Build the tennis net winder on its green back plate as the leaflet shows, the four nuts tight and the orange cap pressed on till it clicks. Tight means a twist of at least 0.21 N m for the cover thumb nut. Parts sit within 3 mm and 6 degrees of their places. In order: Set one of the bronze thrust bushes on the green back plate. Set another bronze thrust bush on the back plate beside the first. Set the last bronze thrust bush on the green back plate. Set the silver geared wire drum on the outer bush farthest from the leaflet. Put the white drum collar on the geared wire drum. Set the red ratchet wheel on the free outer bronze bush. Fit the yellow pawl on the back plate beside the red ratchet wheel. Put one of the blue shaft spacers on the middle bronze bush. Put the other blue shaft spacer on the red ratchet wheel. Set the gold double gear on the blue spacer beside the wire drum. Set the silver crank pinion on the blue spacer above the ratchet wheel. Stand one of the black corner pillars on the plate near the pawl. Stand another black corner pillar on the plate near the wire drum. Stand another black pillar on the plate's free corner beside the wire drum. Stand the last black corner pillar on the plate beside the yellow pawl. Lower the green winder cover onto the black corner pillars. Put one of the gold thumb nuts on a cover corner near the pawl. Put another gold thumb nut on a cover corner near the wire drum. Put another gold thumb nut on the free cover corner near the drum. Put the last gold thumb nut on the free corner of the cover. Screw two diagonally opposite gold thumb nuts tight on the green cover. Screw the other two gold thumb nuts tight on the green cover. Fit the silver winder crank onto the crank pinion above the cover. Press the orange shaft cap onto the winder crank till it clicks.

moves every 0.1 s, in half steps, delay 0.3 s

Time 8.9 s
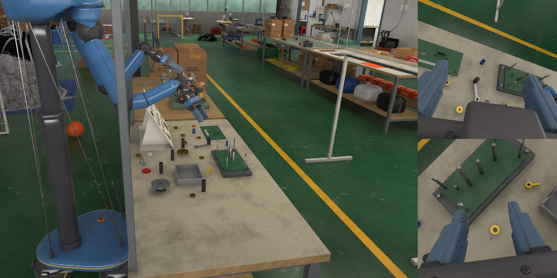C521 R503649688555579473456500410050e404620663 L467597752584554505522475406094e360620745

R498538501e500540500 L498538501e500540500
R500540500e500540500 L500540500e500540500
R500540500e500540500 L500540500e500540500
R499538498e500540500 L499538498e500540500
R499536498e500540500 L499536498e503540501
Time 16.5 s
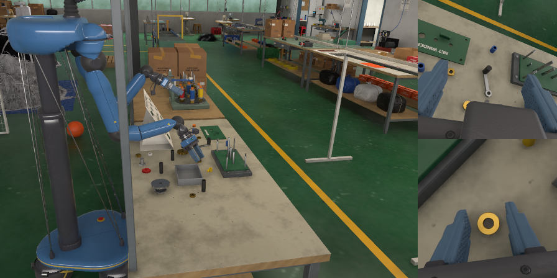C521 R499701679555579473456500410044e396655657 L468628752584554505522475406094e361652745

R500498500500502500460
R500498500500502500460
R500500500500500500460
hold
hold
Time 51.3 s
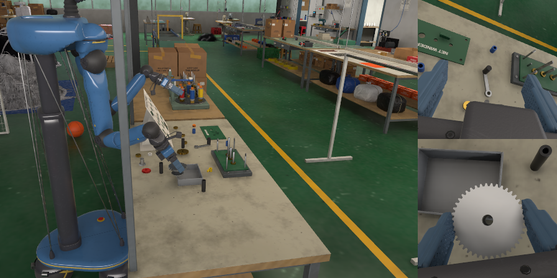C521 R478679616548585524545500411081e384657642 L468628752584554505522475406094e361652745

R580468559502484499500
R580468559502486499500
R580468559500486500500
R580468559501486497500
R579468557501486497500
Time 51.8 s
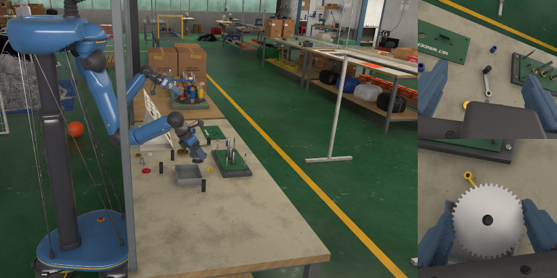C521 R500671632543585530557500418081e403653638 L468628752584554505522475406094e361652745

R579468557502486499500
R582468558502486499500
R582474558501486497500
R579484557501486497500
R568506550501488497500
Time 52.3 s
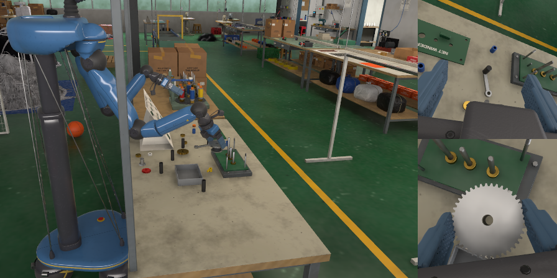C521 R523663648539585536568500426081e424644638 L468628752584554505522475406094e361652745

R553526538501490497500
R531534521
R513530506
R502520499
hold
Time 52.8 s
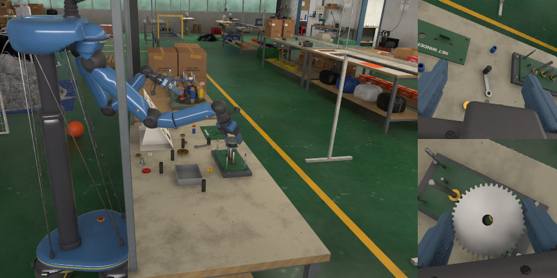C521 R542664662535584541576500435081e442631642 L468628752584554505522475406094e361652745

hold
hold
R501506497500498500500
R501512495501498502500
R500514496
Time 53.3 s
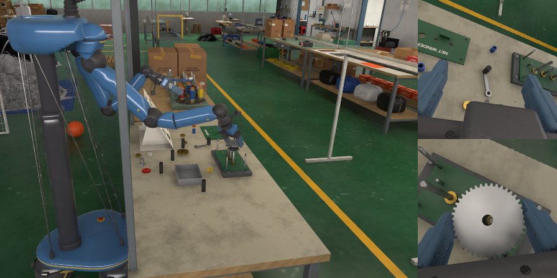C521 R542668662536584541576500435081e442630643 L468628752584554505522475406094e361652745

R499512498
R500514500
R498518501
R497530499
R499542498
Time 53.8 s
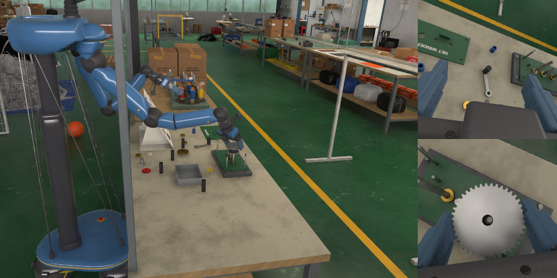C521 R543672661535584542576500435081e443630642 L468628752584554505522475406094e361652745

R499546498
R499540498
R497528499
R497516499
hold
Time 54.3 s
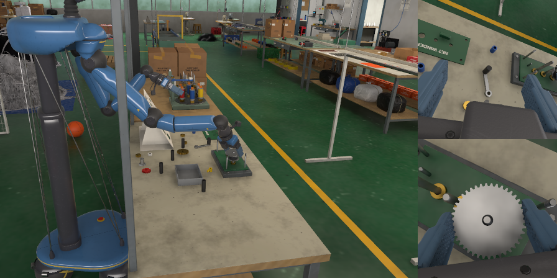C521 R543682661535584542576501435081e442630642 L468628752584554505522475406094e361652745

R499500498
hold
hold
R500498500500500500514
R500498500500500500508
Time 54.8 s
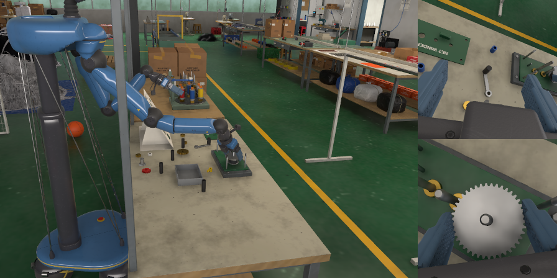C521 R543686661535584542576500435081e443630642 L468628752584554505522475406094e361652745

hold
hold
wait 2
R498490501 L500492500
R497470499 L500478500
R489456505500498500500 L498464501
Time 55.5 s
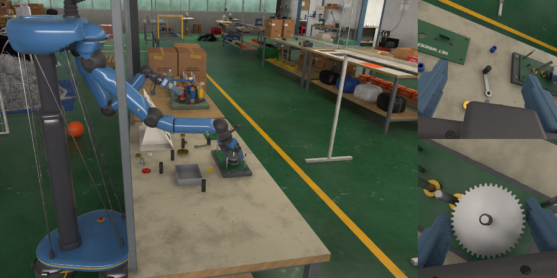C521 R543686661535584542576500435089e443630642 L468628752584554505522475406094e361652745

R471454513500496500500 L498452501
R443466525500492500460 L499454498
R419488536498490501460 L500464500
R403506545498488501460 L500476500
R400512547500486500500
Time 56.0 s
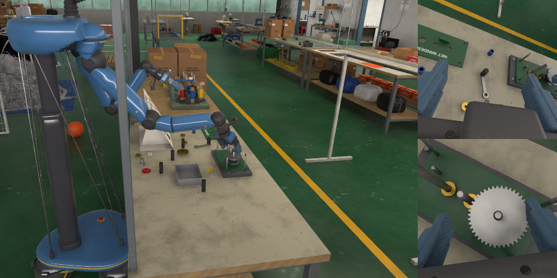C521 R538677663534584542577500437089e440633643 L468620752584554505522475406094e366650746

R399514545501486502500
R400516544501486502472
R400516544501486502500
R399516545501484502500
R400514547501486502500
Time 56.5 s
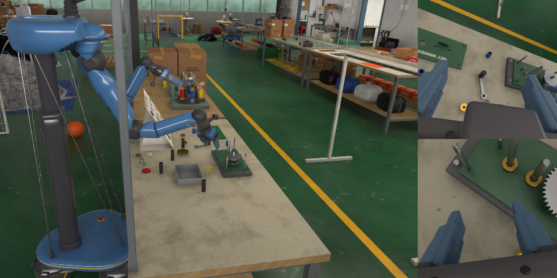C521 R512678675529584545584500446052e419647647 L468616752584554505522475406094e370648746

R402514546501486502500
R400514544502486499500
R400514544502486499500
R407514543503486501500
R415512538503488501500
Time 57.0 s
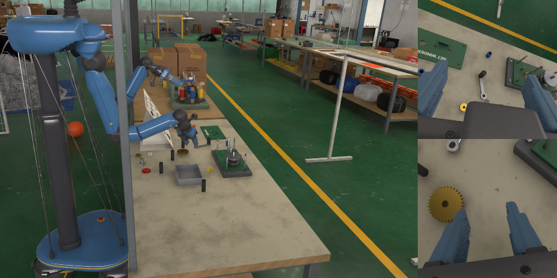C521 R484682688523584549591500458046e397655649 L468616752584554505522475406094e370648746

R432510530501490502500
R451506523
R471504513500496500500
R489502505
hold
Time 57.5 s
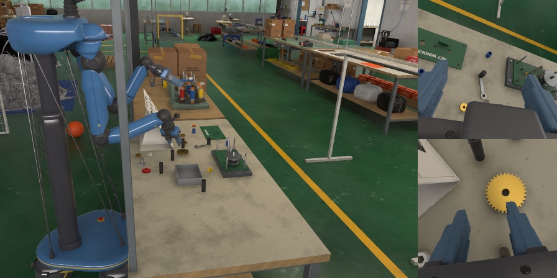C521 R462685698518584552595500467046e378657647 L468616752584554505522475406094e370648746

hold
hold
hold
L498498501
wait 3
B498499503
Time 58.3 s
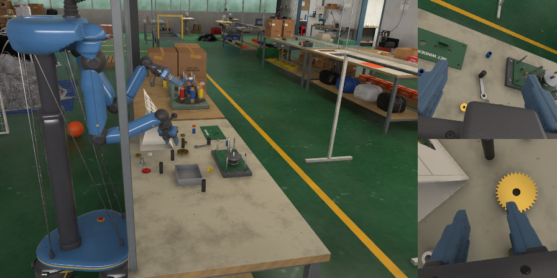C521 R459686700517584552595500469046e376657646 L468616752584554505522475406094e370648746

B494495510
B488489520
B482483530
B476478539
B471473546
B468469552
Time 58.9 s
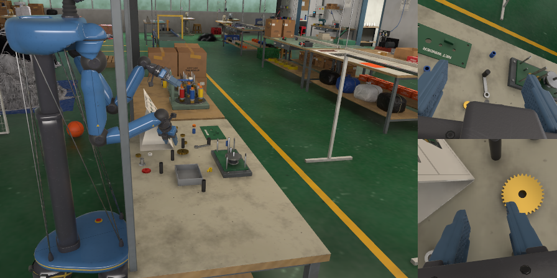C521 R457686701515584552596500473046e376657644 L463616754583554509526475407094e367648744

B466467557
B465465561
B465465561
B465466560
B467468557
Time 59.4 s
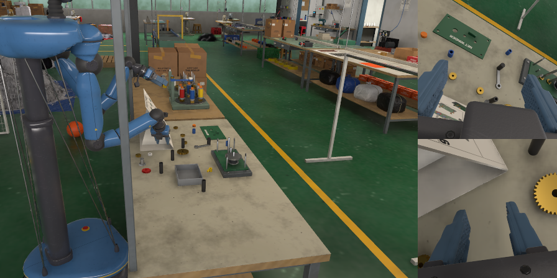C521 R445686701504584554600500492046e376657631 L440616754580554525544475414094e349648727

B470470551
B473474545
B477479538
B483485528
B489490518
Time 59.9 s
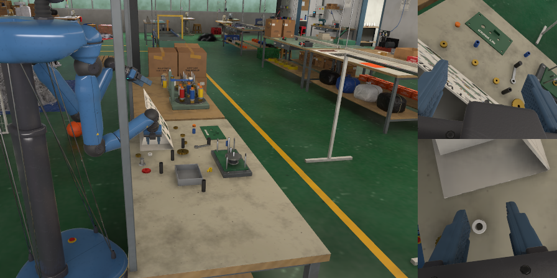C521 R432686700493584554599500514046e380657616 L416615750573554542561475425094e333648704

hold
hold
hold
hold
hold
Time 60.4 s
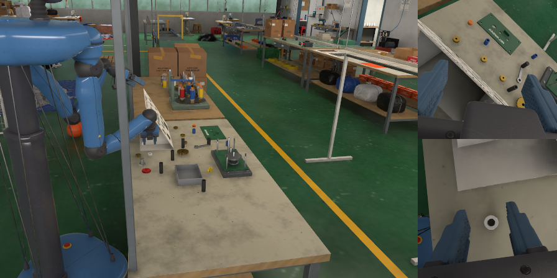C521 R428686698488584554598500521046e383657610 L408615747570554547567475430094e327648693

hold
R499516498500500500494
R499538498500502500500
R499554498
R498558497502502499500
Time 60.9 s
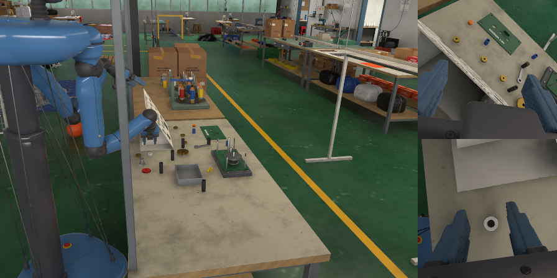C521 R428686699489584553598500521046e383657610 L408615748570554547567475430094e327648694

R498548497
R499532498500502500500
R500514500
R500504500
hold
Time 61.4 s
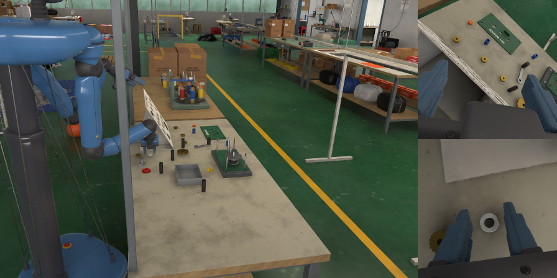C521 R427700698489584554598500520040e380657608 L408616748570554547567475430094e327648693

R500500500500500500460
hold
hold
hold
hold
hold
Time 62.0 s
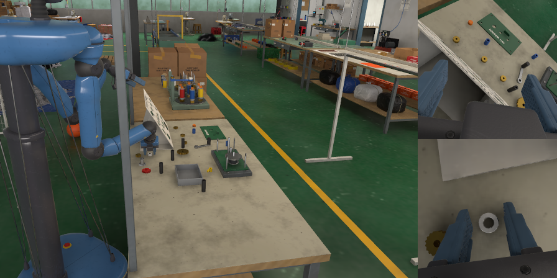C521 R427701698489584554598500519040e380657607 L408616748570554547567475430094e327648693

hold
hold
R502480499
R509462499500502500500
R532456499498508501500
R560454499496514500500
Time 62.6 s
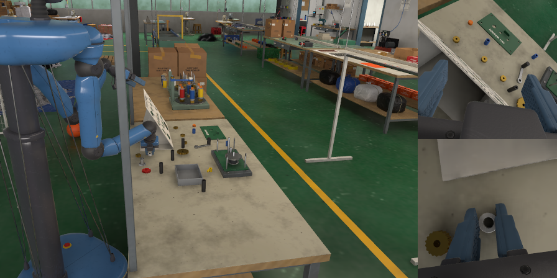C521 R427701698489584554598500519022e380657607 L408616748570554547567475430094e327648693

R582456499496518500500
R594462501496520500500
R599464501496522500500
R599466498497522499500
R599468494496522498500
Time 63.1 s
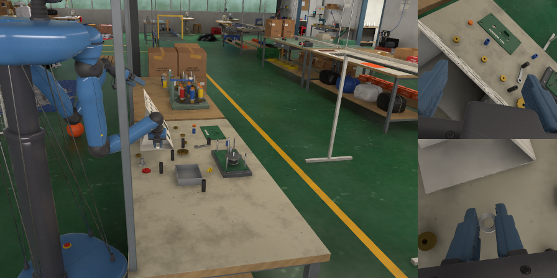C521 R442688698495585553600501508022e386657613 L408616748570554547567475430094e327648693

R600472491496524498500
R599474486497524499500
R601478481499524498500
R599480475499522498500
R599482470499522498500
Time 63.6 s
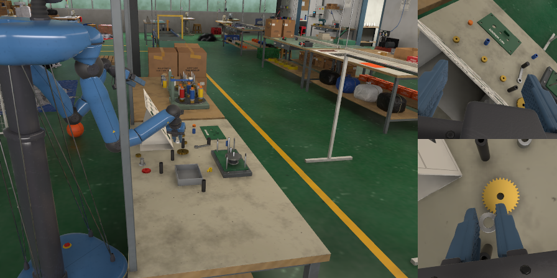C521 R470680696506586550599501486022e401655624 L408616748570554547567475430094e327648693

R599486466501522497500
R595490461501522497500
R595492456502522499500
R594494454502522499500
R593496453501520497500
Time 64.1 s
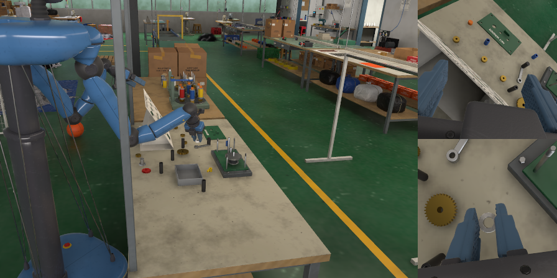C521 R498675688517586547594500466022e417649628 L408616748570554547567475430094e327648693

R591498449501520497500
R590498448502520496500
R588498449503520498500
R580498454503518498500
R569498460502516496500
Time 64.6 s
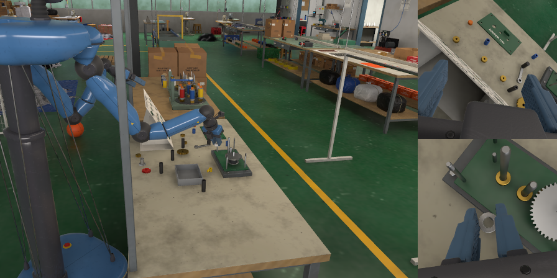C521 R524674674527585544585500447022e431642627 L408616748570554547567475430094e327648693

R552498471501512497500
R532498480502508499500
R515498491
hold
hold
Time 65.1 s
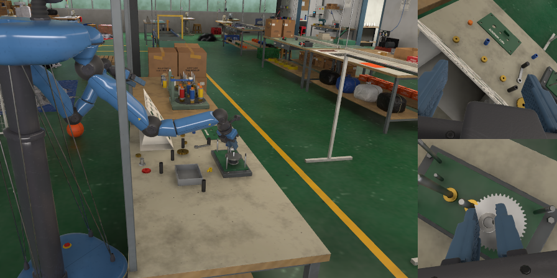C521 R542674663535584542577500436022e443634624 L408616748570554547567475430094e327648693

hold
hold
hold
R500500500
hold
R501500502
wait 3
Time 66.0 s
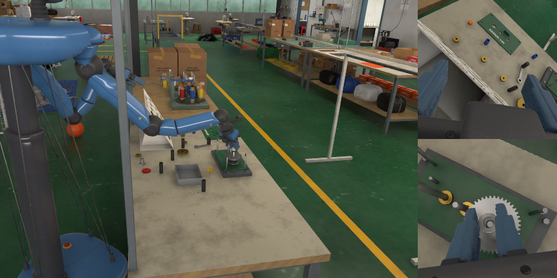C521 R544674663535584542576500435022e445633623 L408616748570554547567475430094e327648693

R498502497
R495508496499502498500
R496512498
R499514498
R499520498
R499524498
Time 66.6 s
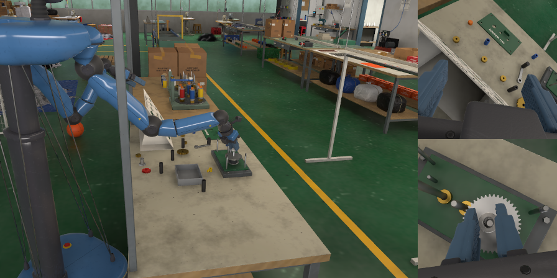C521 R543676662536584541576500435022e444634623 L408616748570554547567475430094e327648693

R500522500
R500518500
hold
hold
hold
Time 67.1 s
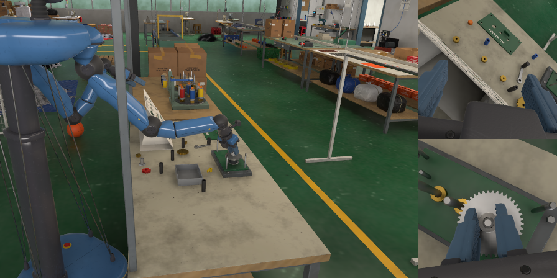C521 R543681662536584541576500435022e443634623 L408616748570554547567475430094e327648693

R499500498500500500514
R500500500500500500508
R500500500
hold
hold
hold
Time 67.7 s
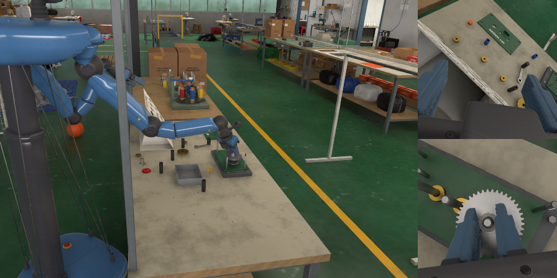C521 R543682662536584541576500435029e443634623 L408616748570554547567475430094e327648693

R500488500
R500470500
R489458497494490494500
R472458496482470485500
R456468494472454477534
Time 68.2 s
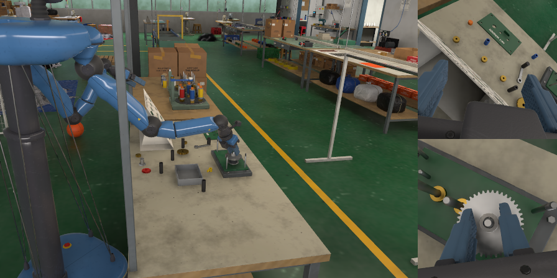C521 R543680662536584541576500435030e443634623 L408616748570554547567475430094e327648693

R448480492466446471500
R444494492463442471500
R444500492462440472500
R444502492460438473500
R444504492459438476500
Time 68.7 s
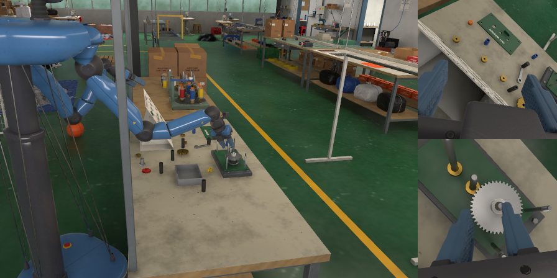C521 R533672660538585535591472469043e436640623 L408616748570554547567475430094e327648693

R444504492460440477500
R445504491460440477500
R445506491459438478500
R445506491458438481500
R444504492459440483500
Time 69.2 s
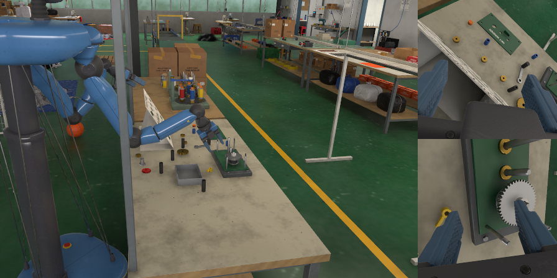C521 R518672658542587526579451536064e422648623 L408616748570554547567475430094e327648693

R444504492457440484500
R445504491456438485500
R444504489457438487500
R445504491458440488500
R444504492456440489500
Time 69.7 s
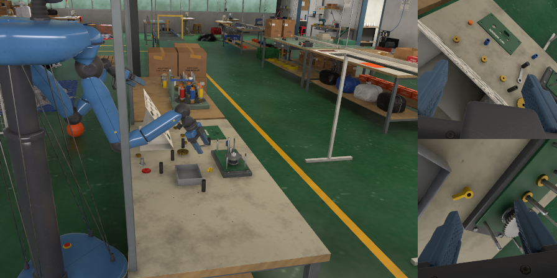C521 R502674656545588515533468589064e408653621 L408616748570554547567475430094e327648693

R445504491454438490500
R445504491455438492500
R445504491455440495500
R445504491455440495500
R443504490453440496500
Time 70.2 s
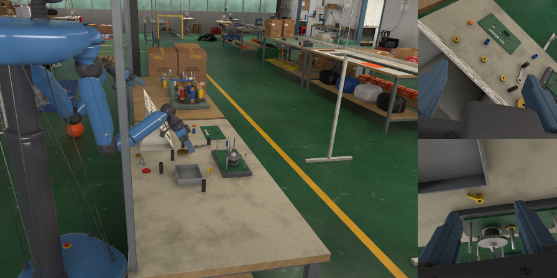C521 R487675654548587506473508596064e395656617 L408616748570554547567475430094e327648693

R443506490454440498500
R445504491453440500500
R445504491452440501500
R445504491452442501500
R444504489453442503500
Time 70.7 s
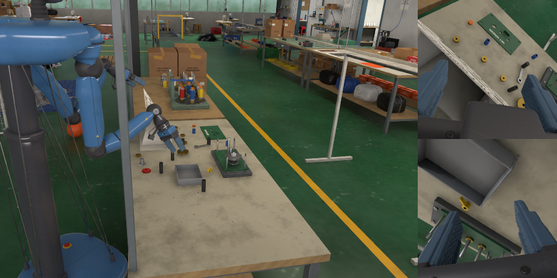C521 R471676651551586496429545554064e383657611 L408616748570554547567475430094e327648693

R444504489452442506500
R444504492450442507500
R444506492450442507500
R445510491451444509500
R445514491451444511500
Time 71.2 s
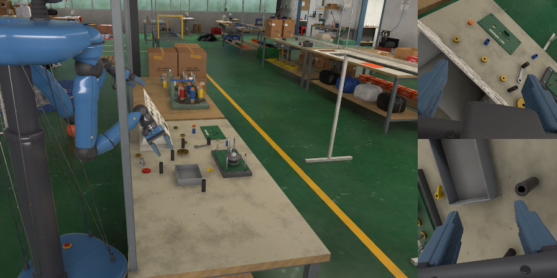C521 R455677649553583486416551483064e375656602 L408616748570554547567475430094e327648693

R445518491449444512500
R448530492453448512500
R453542491458454512500
R465544493469468510500
R482540497483484506500
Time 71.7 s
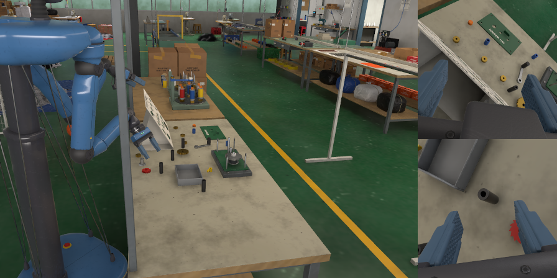C521 R440681647556579476439520423064e374654592 L408616748570554547567475430094e327648693

R493528500493494504500
R497512499498498501500
R500502500
hold
hold
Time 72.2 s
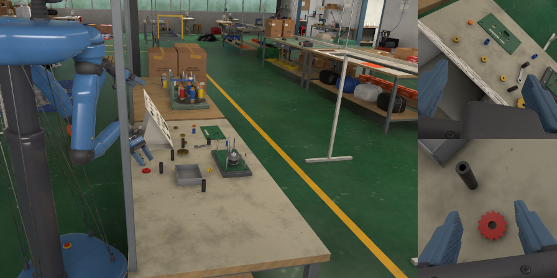C521 R433691646557578472456499410064e376653586 L408616748570554547567475430094e327648693

R500512500501500502494
R500526500
R501534497
R501538497
R499530498
R497520499
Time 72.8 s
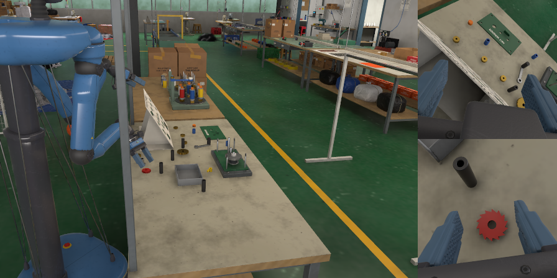C521 R433694646556578472456500410064e375653586 L408616748570554547567475430094e327648693

R498510501
hold
R500500500
R502500499501500502460
R502500499501500502460
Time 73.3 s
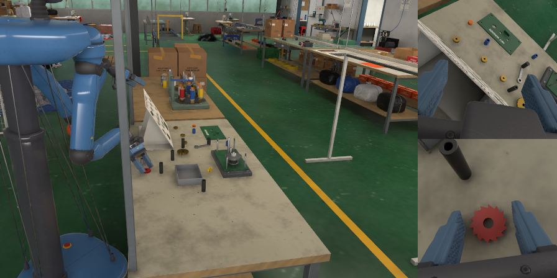C521 R433701645556578472456500410058e375653586 L408616748570554547567475430094e327648693

R499498498500500500460
R497498499500500500460
R500500500500500500460
R500500500500500500490
R500500500500500500490
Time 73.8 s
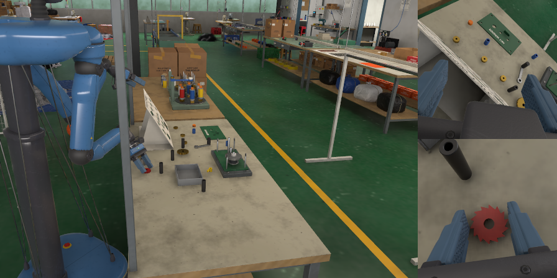C521 R433701645556578473456500410041e375653585 L408616748570554547567475430094e327648693

R500500500500500500490
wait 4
R500480500
R504458500503502498500
R516440500517514494500
R529428498531528490500
R543430497544540487500
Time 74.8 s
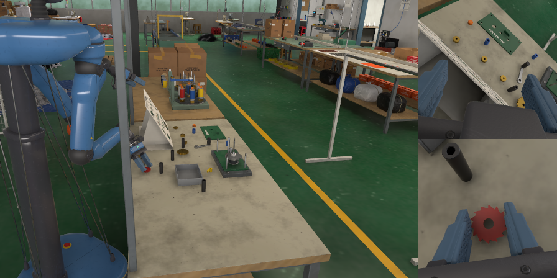C521 R434698645556578473456500410041e375653585 L408616748570554547567475430094e327648693

R550438498552548485500
R552448497553550487500
R553456498554548488500
R553460498555550490500
R553462498557550493500
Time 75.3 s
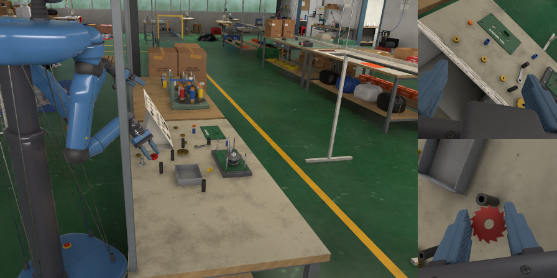C521 R444680645557581484431536437041e370653588 L408616748570554547567475430094e327648693

R553462496556550496500
R553462496555550497500
R551466495554550500500
R551468492556550503500
R552470489555550506500
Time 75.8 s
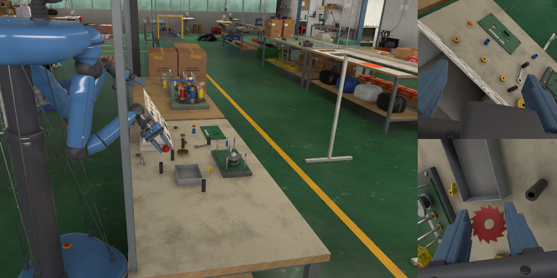C521 R459670644558581500419558502041e367655598 L408616748570554547567475430094e327648693

R551472488554550512500
R549476484553550514500
R550476481552550515500
R550478481549550519500
R549480480549552522500
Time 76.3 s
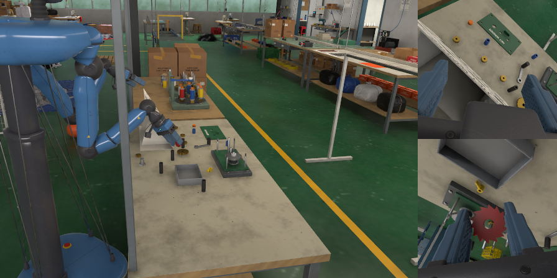C521 R473662641557581515433535566041e375657608 L408616748570554547567475430094e327648693

R546484476550552524500
R547486474549550526500
R547486474547550530500
R546488472544550534500
R547490469542552535500
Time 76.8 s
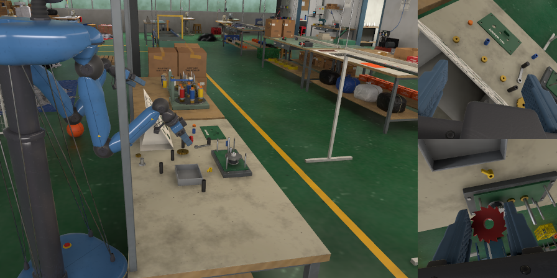C521 R487657635551581528473484595041e392657613 L408616748570554547567475430094e327648693

R546492467541552536500
R545492466537550538500
R544494464537550541500
R544496464536552544500
R543496462533550546500
